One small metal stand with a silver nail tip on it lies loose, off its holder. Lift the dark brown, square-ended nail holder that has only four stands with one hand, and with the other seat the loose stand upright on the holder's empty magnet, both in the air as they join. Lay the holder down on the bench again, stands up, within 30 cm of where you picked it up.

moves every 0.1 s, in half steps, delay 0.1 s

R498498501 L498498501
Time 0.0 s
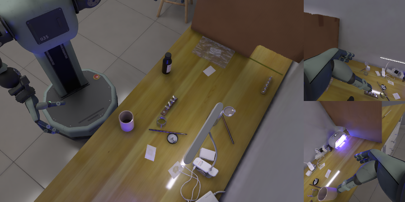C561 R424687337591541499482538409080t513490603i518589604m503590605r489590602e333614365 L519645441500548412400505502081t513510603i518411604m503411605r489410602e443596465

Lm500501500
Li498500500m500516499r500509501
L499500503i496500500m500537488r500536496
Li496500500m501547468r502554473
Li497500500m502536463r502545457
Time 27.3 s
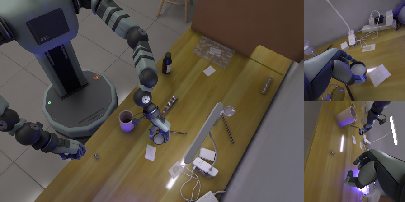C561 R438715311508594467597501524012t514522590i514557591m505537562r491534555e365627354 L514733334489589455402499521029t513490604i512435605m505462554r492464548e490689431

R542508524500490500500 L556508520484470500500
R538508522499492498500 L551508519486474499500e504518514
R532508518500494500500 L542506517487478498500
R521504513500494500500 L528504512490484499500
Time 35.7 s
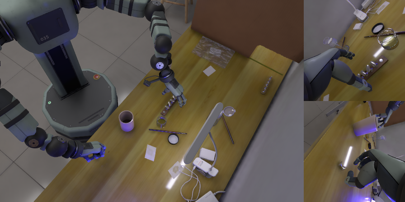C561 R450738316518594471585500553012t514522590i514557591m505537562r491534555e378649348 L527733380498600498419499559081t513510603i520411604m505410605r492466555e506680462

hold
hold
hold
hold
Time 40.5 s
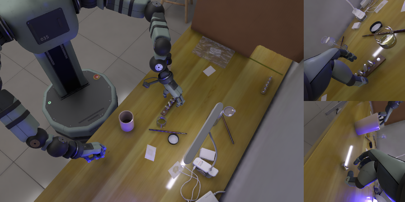C561 R450740316517594470586500551012t514522590i514557591m505537562r491534555e378650348 L527736380498600498419500559056t512494604i520428605m505423605r492466555e506681462

R498512504500502500500 L494516501t500494500i500505500m500507500
R498510501 L495516499t500497500m500505500
R498508501 L495514499t500499500i500501500m500501500
R497508502 L494514501t500494500i500503500m500503500r500500499
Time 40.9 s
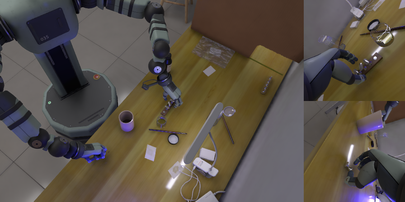C561 R450743317517594470587500549012t514522590i514557591m505537562r491534555e379652348 L526739380499600498419500559042t513488604i520434605m505432605r492466555e506682462

R497508502 L496514500t500501500i501500500m500501500r500500501
R498508501 L497514502t500496500i500503500m500503500r500500501
R499506503 L498514501t500502500i500499500m500501500r500500501
R499506503 L498512501i500499500
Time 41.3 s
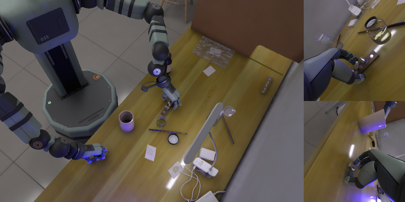C561 R450745317517594470587500549012t514522590i514557591m505537562r491534555e379653347 L525743380499600498419500559038t513485605i520435605m505434605r492466556e506684463

R498506501 L498510501i500499500
L497506499
R497506502 L497504499
hold
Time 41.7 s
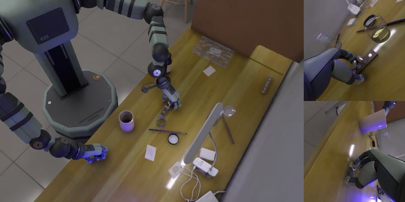C561 R450746317517594470587500549012t514522590i514556591m505537562r491534555e379654347 L525745380499600498419500559040t512487604i520434605m505434605r492466556e505684463

Ri500501501
hold
Rt501500501i500502502 Lt501500500
Rt501502500i500500501
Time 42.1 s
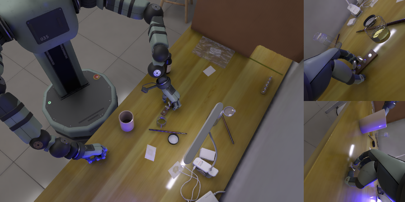C561 R450746317517594470587500549012t514522590i514556591m505537562r491534555e379654347 L525745380499600498419500559040t512487604i520434605m505434605r492466556e505684463

R497504502t500505500i500496501
Lt502500500
R495502503t500504500
R494500501i500496500 Lt502500500
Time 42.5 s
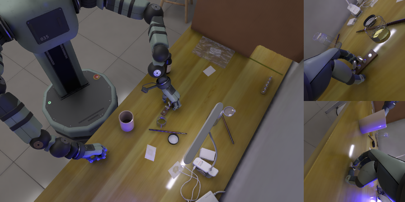C561 R450746317517594470587500550006t514526590i515553591m505537562r491534555e379654347 L525745380499600498419500559040t512487604i520434605m505434605r492466556e505684463

Ri500496500
Rt500501500i500495500
Rt500502500i500496501
Rt500503500i500496501 Lt502500501
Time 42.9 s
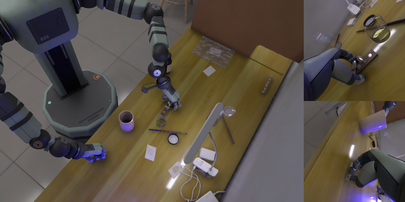C561 R450746317517594470587500549002t514528590i515549591m505537562r491534555e379654347 L525745380499600498419500559040t512487604i520434605m505434605r492466556e505684463

Rt500503500i500496500
Rt500504500i500495500
Rt500504500 L497504502
Rt500500499i500499500
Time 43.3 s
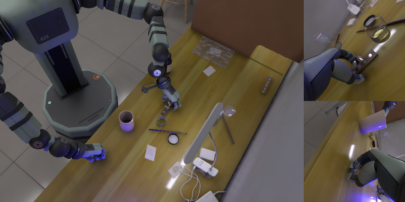C561 R450745317517594470587500549000t514531591i516545592m505537562r491534555e379654347 L525745380499600498419500559040t512487605i520434605m505434605r492466556e505684463

Rt501502498i501498498m500500499r500500499 Lt502500500
Rm500500497r500500497
Rt501504499i501497499
Rt500503499m500500497
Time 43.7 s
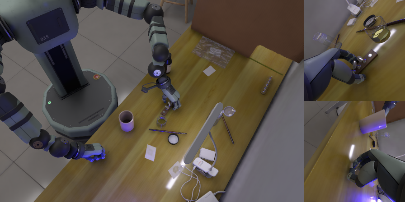C561 R450746317517594470587500549000t515531590i516544591m505537560r491534553e379654347 L525745380499600498419500559040t512487605i520434605m505434605r492466556e505684463

Rm500500497r500500498 Lt501498500i500502500m500502500
R498500501 Lt501495500i500505500m500505500
R498498501t501503499m500500498r500501498 Lt500495500i500505500m500505500
R498494501 L498502501i500505500m500505500
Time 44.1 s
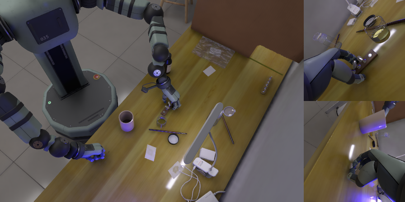C561 R450745317517594470587500549000t514531590i517544591m505537557r491534551e379654347 L525745380499600498419500559036t512486605i520437605m505437605r492466556e505684463

R498490501t501502499i500498499 Lt501495500i500505500m500505500
R498486501 Lt501494500i500505500m500505500
R498484501 Li500505500m500505500
R500484500m500500501 Lt500493500i500505500m500505500
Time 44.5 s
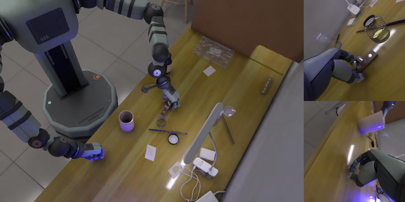C561 R450743317517594470587500549000t515532590i516544591m505537556r491535550e379651348 L525745380498600498419500559026t512483605i520444605m505444605r492466556e505684463

R500484500 Lt500493500i500505500m500506500
R498486501 Lt500493500i500505500m500506500
R498490501 Lt500496499i500502500m500501499
R498492501 Lt501492498i499502499m500502498r500500499
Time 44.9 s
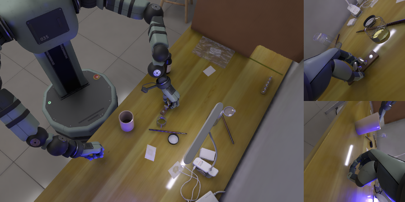C561 R450740317517594470587500549000t515532590i516544591m505537557r491535550e378650348 L525744380499600498419500559020t512481606i520447606m505448606r492466556e505684463

R499494503 Lt501487496i499504498m500504497r500500497
Lt501484496i499505498m500506498
R500498500 Lt501486496
Li499506498r500500498
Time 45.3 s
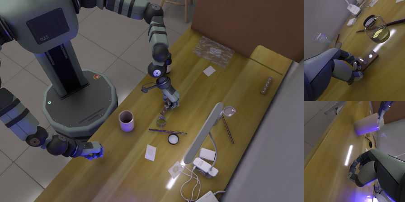C561 R450740317517594470587500549000t515532590i516544591m505537557r491535550e378649348 L525745380499600498419500559019t513479605i520447605m506448605r492466553e505684463

Lt501487497r500500498
R499498503 Lr500500498
R500494504504502500500 L498500501
R503488505506506499500 L498498501r500500498
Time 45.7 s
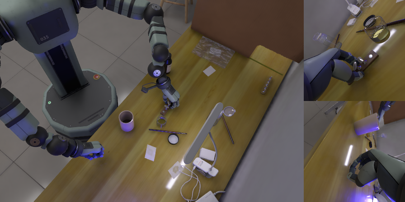C561 R450739317517594471587500549000t515532590i516544591m505537557r491535550e378649348 L525745380499600498419500559019t513479605i520448605m506448605r492466551e505684463

R509480507510510497500 L498492501
R514474512513514495500e486498496 L497486502
R516468516518518494500 L497480502r500499498
R517462518519520493500 L498478501
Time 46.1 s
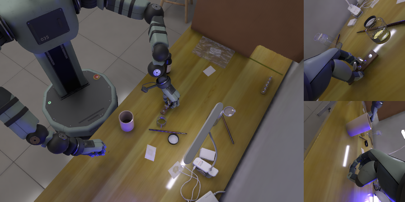C561 R453735319517596478591493541000t515532590i516544591m505537557r491535550e376648348 L525743380499600498419500559019t513479605i520447605m506448605r492466549e505684463

R519460517521520492500 L498480501
R519462517522520494500 L498482501
R518466515520518495500 L498482501m499506497r500499499
R515470514516516495500 L497484499
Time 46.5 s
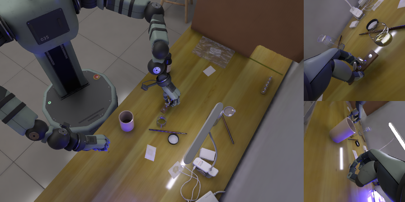C561 R457727323519598491595483525000t515532590i516544591m505537557r491535550e374645348 L525739380499600498419500559019t513479605i520447605m506448605r492465548e506682462

R509478511510512497500 L498488501
R504486507505506497500 L498492501
R501492502503502498500
hold
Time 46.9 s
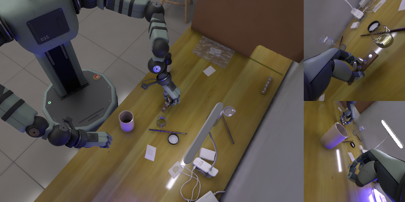C561 R460723325521598496596480517000t515532590i516544591m505537557r491535550e373643348 L525737380499600498419500559019t513479605i519448605m505448605r492464547e506681462

R498500501
hold
L497496502
hold
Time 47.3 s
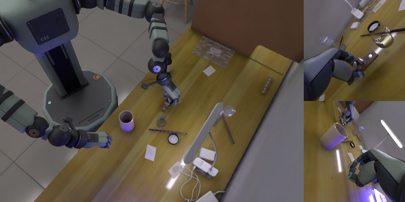C561 R460723325521598497596479516000t515532590i516544591m505537557r491535550e373643348 L525737380499600498419500559019t513479605i519448605m505448605r492464547e506681462

R499498503502502499500
R500494504503504498500 L497492502498502501500
R504490507508508498500 L494484501497502502500e499504503
R509486511514514496500 L492476502497502502500
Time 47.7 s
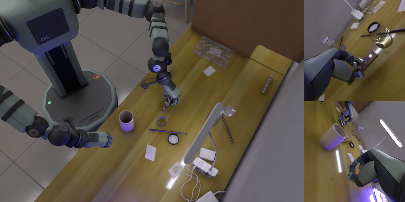C561 R460722326522598498597478514000t515532590i516544591m505537557r491535550e372643348 L525736380498600497419500559019t513479605i519448605m505448605r492464547e506681463

R513484513519518493500 L490472503497504502500
R515482514521522492500 L489466502495506503500
R518478515524524493500 L487464501494506506500
R519476517524522493500 L485466497494506506500e504482507
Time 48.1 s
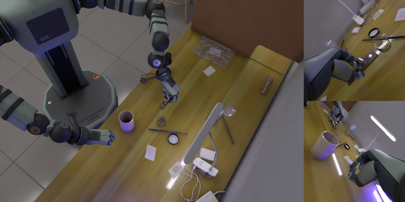C561 R464719329527596509596473496000t515532590i516544591m505537557r491535550e371644347 L523730380495600494421500562019t513479605i519448605m505448605r492464547e507680464

R517480518524522493500 L482468492494506506500e503482501
R517480518524524490500 L480470486494506506500t500487497e501482495
R517478518524524490500 L478472483494506506500e503478494
R516478516524524493500 L478472483494506506500e502482492
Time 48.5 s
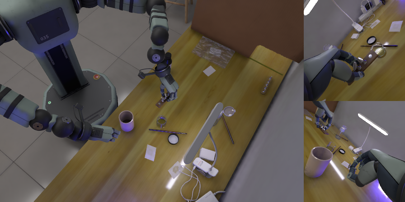C561 R469714333536591522592470473000t515532590i516544591m505537557r491535550e370644346 L519723377490599489424500565019t512479605i519448605m505448605r492464547e507675465

R517478518524524493500 L479472484496506505500e501488490
R518478519523522491500 L478472483495506503500
R517480518524522490500 L478474483493506504500
R517480518525524492500 L478474483494506506500
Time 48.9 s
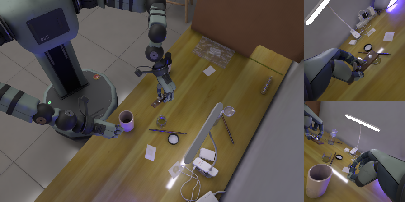C561 R474709337546584531583472452000t515532590i516544591m505537557r491535550e369644346 L515718373486598486427500569019t512479605i519448605m505448605r492464547e507672464

R517478518524524493500 L478472483494506506500
R516480519524522493500 L478474483494506506500
R516480519524522493500 L478474483494506506500e498484489
R518480519524524493500 L478474483494506506500e497480490
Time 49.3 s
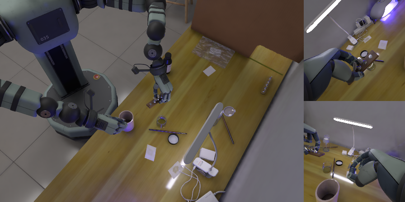C561 R478705341556574537572478434000t515532590i516544591m505537557r491535550e369644346 L510712369481597482431500572019t512479605i519448605m505448605r492464547e507670462

R518480519523524491500 L479474484495504503500
R517480520523524491500 L481478488495504503500
R517478518525524492500 L485482490495504503500
R517478518525522492500 L490488494
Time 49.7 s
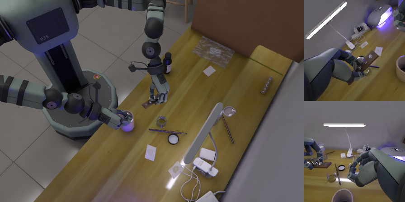C561 R483700345568563538557488419000t515532590i516544591m505537557r491535550e371644347 L506707365477595479433500574019t512479605i519448605m505448605r492464547e507667460

R517480520524522493500 L494492497498502501500
R517482520521522492500
R519486521519520493500 L498498501
R519492521516516495500
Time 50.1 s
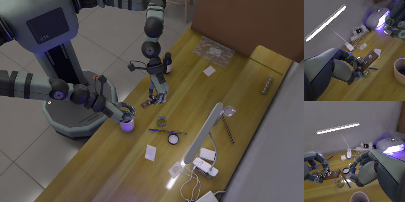C561 R488696349577552536542501409000t515532590i516544591m505537557r491535550e374644348 L505706365476595478434501575019t512479605i519448605m505448605r492464547e507667460

R518498519510510497500
R520504518
R519508521502502499500
R517508520
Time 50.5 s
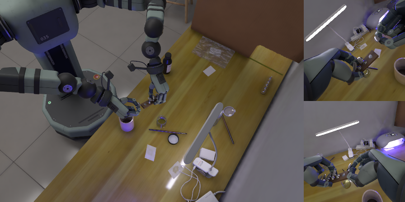C561 R493696353580548535536506407000t515532590i516544591m505537557r491535550e380645350 L506706365476595478434501575019t512479605i519448605m505448605r492464547e507667460

R513506513
R507504508
R502502503
R499500503
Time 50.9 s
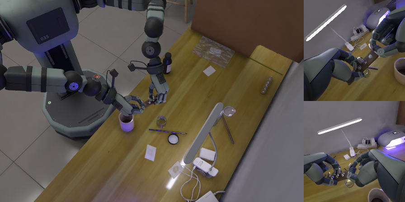C561 R496697356581548534536507407000t515532590i516544591m505537557r491535550e384646352 L506706365476595478434501575019t512479605i519448605m505448605r492464547e507667460

hold
hold
R498498501e501512497
R499498503501500497500e501514497
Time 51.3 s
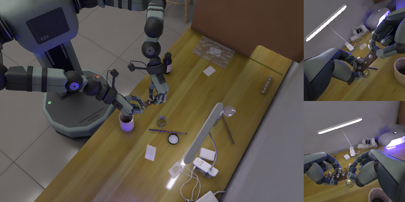C561 R496698356581548535536506407000t515532590i516544591m505537557r491535550e384647352 L506706365476595478434501575019t512479605i519448605m505448605r492464547e507667460

R502500503502498496500
R506502506503498494500
R509504507505498492500
R510504508505498492500
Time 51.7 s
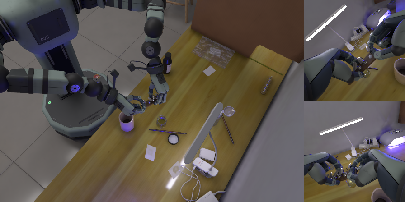C561 R497698357582545536537507407000t515532590i516544591m505537557r491535550e384649352 L506706365476595478434501575019t512479605i519448605m505448605r492464547e507667460

R506504506503498494500
R502504503501500495500
R499504503
R498504501
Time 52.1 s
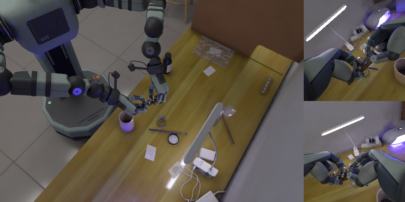C561 R499699358583540538538507408000t515532590i516544591m505537557r491535550e386652351 L506706365476595478434501575019t512479605i519448605m505448605r492464547e507667460

hold
hold
hold
R497500502
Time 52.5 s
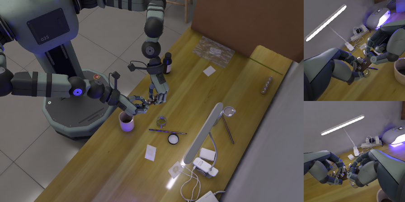C561 R499700358583540538538507408000t515532590i516544591m505537557r491535550e386653351 L506706365476595478434501575019t512479605i519448605m505448605r492464547e507667460

hold
R498500501
R498500501
hold
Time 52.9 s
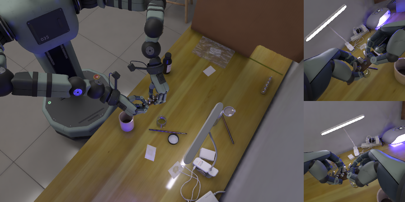C561 R499700358583540538538507408000t515532590i516544591m505537557r491535550e386653351 L506706365476595478434501575019t512479605i519448605m505448605r492464547e507667460

R497500502
hold
hold
Rt500501500
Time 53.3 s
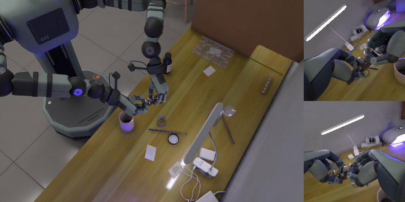C561 R499700358583540538538507408000t515532590i516544591m505537557r491535550e386653351 L506706365476595478434501575019t512479605i519448605m505448605r492464547e507667460

Ri500499500
Rt500499500i500501500
hold
Rt500499500i500501500
